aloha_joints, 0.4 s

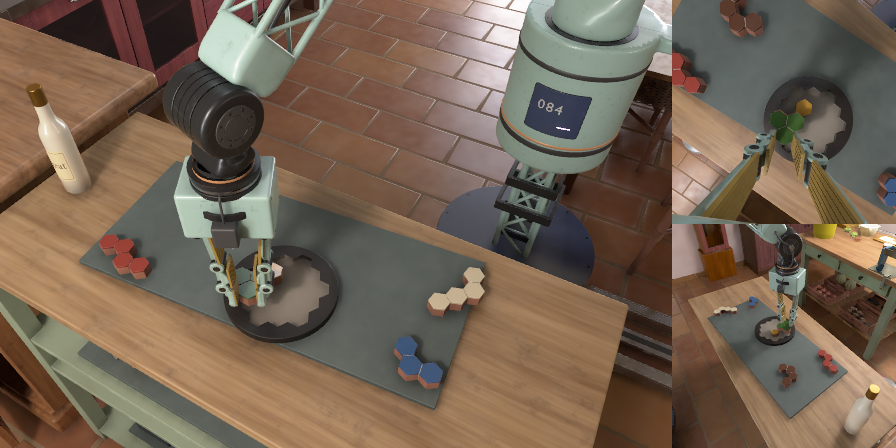R joints 18 55 77 0 47 133, 925 -293 71, 1 0 -100, -48 87 0, 30. Torso joints 158. Camera 1307 82 787, -59 -33 -74, -49 87 0
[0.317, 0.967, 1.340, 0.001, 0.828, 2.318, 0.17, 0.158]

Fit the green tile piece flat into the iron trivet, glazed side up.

[0.316, 0.981, 1.341, -0.001, 0.813, 2.320, 0.16, 0.158]
